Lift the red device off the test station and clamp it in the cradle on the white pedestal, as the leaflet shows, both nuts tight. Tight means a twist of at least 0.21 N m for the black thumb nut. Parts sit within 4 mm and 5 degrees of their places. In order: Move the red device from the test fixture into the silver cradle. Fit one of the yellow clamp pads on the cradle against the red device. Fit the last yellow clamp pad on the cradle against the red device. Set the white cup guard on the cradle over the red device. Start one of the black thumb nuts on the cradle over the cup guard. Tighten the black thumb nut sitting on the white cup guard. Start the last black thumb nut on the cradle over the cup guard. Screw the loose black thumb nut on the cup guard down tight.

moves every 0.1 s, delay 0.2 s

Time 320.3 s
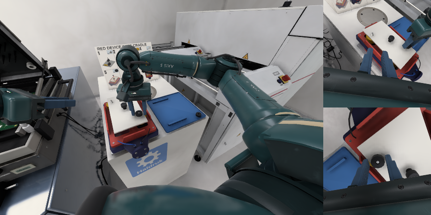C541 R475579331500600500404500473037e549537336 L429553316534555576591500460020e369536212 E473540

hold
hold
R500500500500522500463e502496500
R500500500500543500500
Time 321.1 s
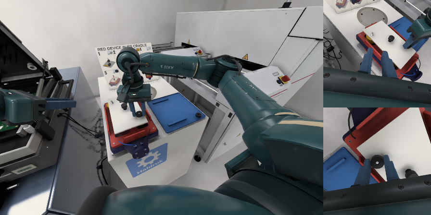C541 R475580331499600500401500511029e550537336 L429554316534555576591500460020e369536212 E473540

R501500501501554499500
R502500501501554499500
R502500501500553499500
R502500501500553499500
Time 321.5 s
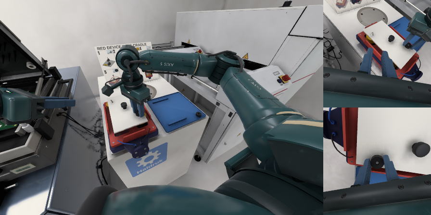C541 R475578331500600500437500577029e550533336 L429552316534555577591500460020e369536213 E473540

R502500500500554499500
R502500500500554499500
R502500500500553499500
R502500500500553499500
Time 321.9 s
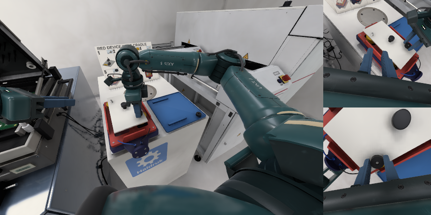C541 R475578331499600500509500600029e550533336 L429552317534555576591500460020e369536213 E473540

R502500500500553499500
R502500499500553499500
R502499499500550499500
R502499499500546499500e501492499
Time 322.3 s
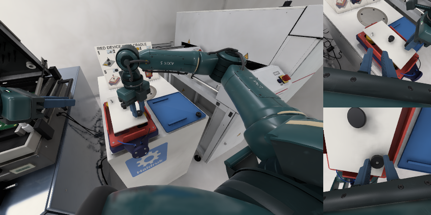C541 R475578331499600500575500566029e550532335 L429552316534555576591500460020e369536213 E473540

R501499500500540499500
R501499500500536500500
R501499500500531500500
R501499500500526500500
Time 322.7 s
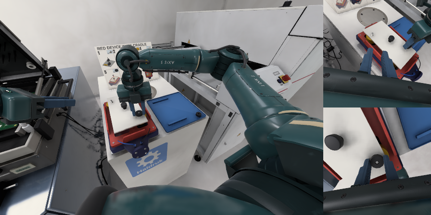C541 R475579331500600500600500509028e550530335 L429552317534555576591500460020e369536213 E473540

R501499501500516499500
hold
hold
R501499501501516500500
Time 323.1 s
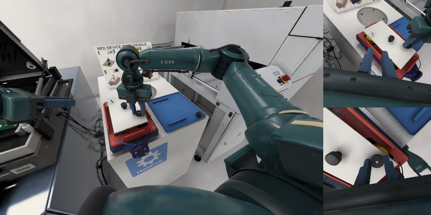C541 R475579331500600500598500480028e550529335 L429552316534555576591500460020e369536213 E473540

R501499501501530499500
R501499501500536499500
R501499500500534500500
R501499500500523500500
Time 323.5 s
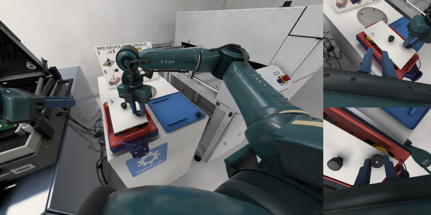C541 R475579331500600500590500456028e550529335 L429552316534555576591500460020e369536213 E473540

hold
R501499500500504499500
hold
hold
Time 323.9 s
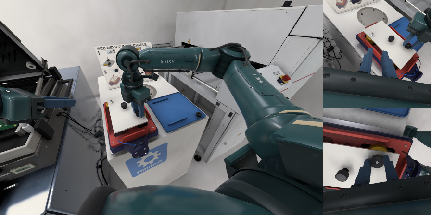C541 R475579331499600500576501435028e550528335 L429552316534555576591500460020e369536212 E473540

R501499500500502500512
hold
hold
hold
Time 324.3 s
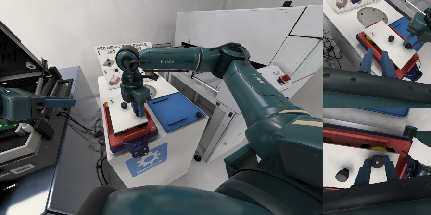C541 R475578331500600501575501434038e551528335 L429552316534555576591500460020e369536213 E473540

R500499500500499500500
R504488501500495500500
R510478503500489500500
R518480506499478500500
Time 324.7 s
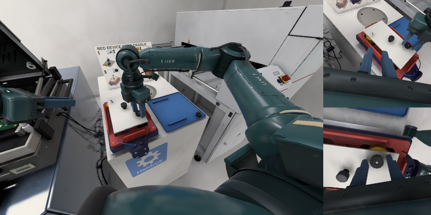C541 R476578331500600500576501435040e551528335 L429552316534555576591500460020e369536213 E473540

R526490509499468500500
R531497511500462500500
R534501512500459500500
R537503513500457499500
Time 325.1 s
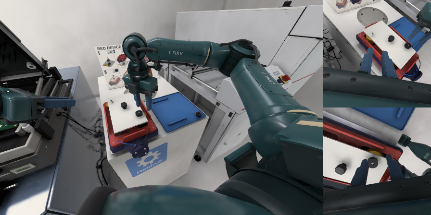C541 R484571334499600500594501465040e561528334 L429552316534555576591500460020e369536212 E473540

R540506514500457499500e537507491
R543511514500458500500
R546515515500459500500
R549518517500460500500
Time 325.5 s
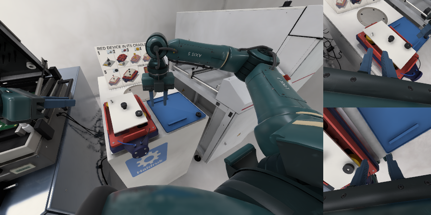C541 R500573340500600500597500526040e576532330 L429552316534555576591500459020e369536212 E473540

R549519517499460500500
R549520517500461500500
R549520517500461500500
R549520517500461500500
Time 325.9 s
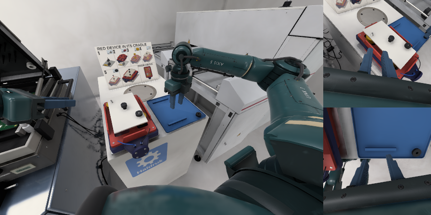C541 R520581347499600500566501575040e593538322 L429553316534555576591500459020e369536212 E473540

R548520516500462500500
R543519514500466500500
R536519512500472499500
R523521508500481499500
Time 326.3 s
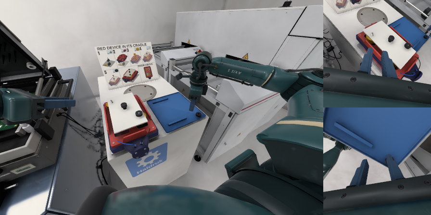C541 R538588353499600500524500597040e603540314 L429553316534555576591500459020e369536212 E473540

R513522505500489500500
R505514502
hold
hold
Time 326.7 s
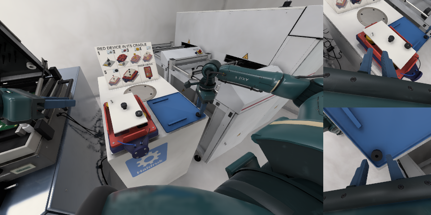C541 R550598357500600500493500600040e607542309 L429553316534555576591500460020e369536212 E473540

R500500500
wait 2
R498506499
R497512498500499500500
R498514498
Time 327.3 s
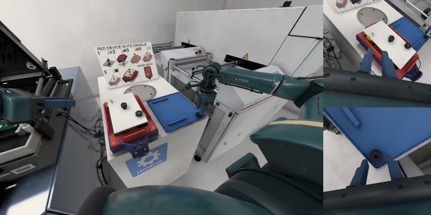C541 R550598357500600500493500600040e607543309 L429553316534555576591500460020e369536213 E473540

R499511499
R500507499
hold
R500500500
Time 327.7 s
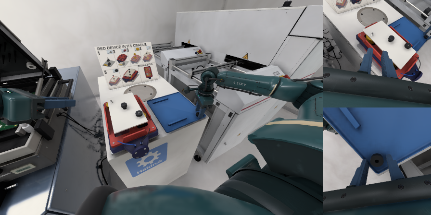C541 R549604356500600500492500600040e607543309 L429553316534555576591500460020e369536213 E473540

hold
R500499500500500500460
hold
R500500500
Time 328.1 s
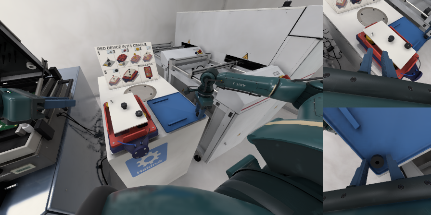C541 R549604356500600500492500600036e607543309 L429553316534555576591500460020e369536212 E473540

hold
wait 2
R500498500
R498485500500499500500
R495471500500497500500
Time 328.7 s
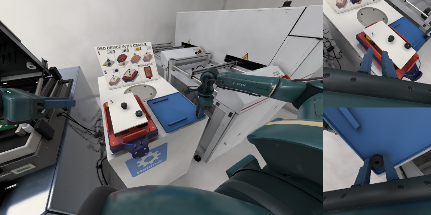C541 R549604356500600500492500600028e607543309 L429553316534555576591500460020e369536212 E473540

R484462500500491500500e492490509 Le500500499
R472461500500483500500
R461468500500475500500
R454477499500471500500
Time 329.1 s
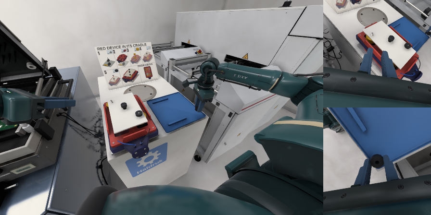C541 R544591356500600500483500599028e606541310 L429552317534555577591500460020e369536213 E473540

R451480499500469500500
R449480499500468500500
R449481499500468500500
R450482499500469500500
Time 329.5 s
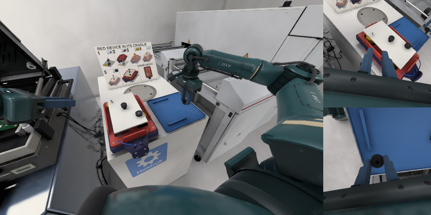C541 R523580356500600500439500579028e590537324 L429553317534555576591500460020e369536213 E473540

R450482499500468501500
R450483499500468501500e455489516
R448485499500468500500e453489513
R448487499500468500500e451489510
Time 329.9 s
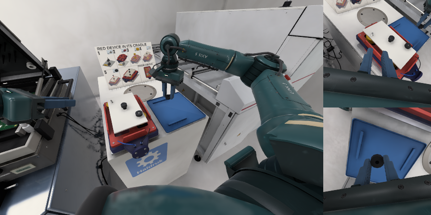C541 R501572355500600500410500543028e571533332 L429553317534555576591500460020e369536213 E473540

R447490499500467501500
R447493499500467501500
R447497499500467500500
R446499499500467500500
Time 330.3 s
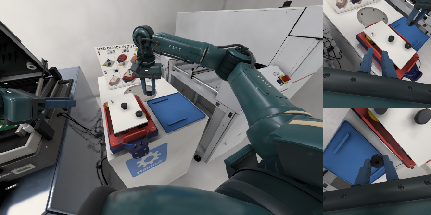C541 R479568354500600500400500496028e550530335 L429553316534555576591500460020e369536213 E473540

R446500499501467501500
R447500499501468501500
R449500499500469501500
R452501499500471500500
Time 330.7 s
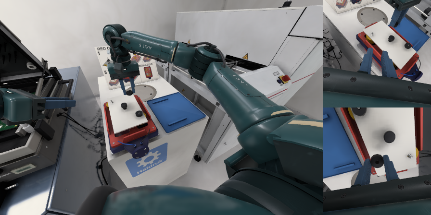C541 R456567354500600500413500450028e526529332 L429553316534555576591500460020e369536212 E473540

R462502500501476500500
R473504500501483501500
R486508501501491501500
R495512501
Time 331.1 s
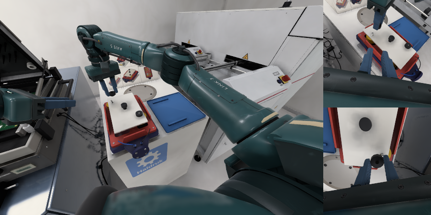C541 R440568353500600500436500424028e507528323 L429553317534555576591500460020e369536213 E473540

R499509501
R500504501500500500500
R500500500
hold
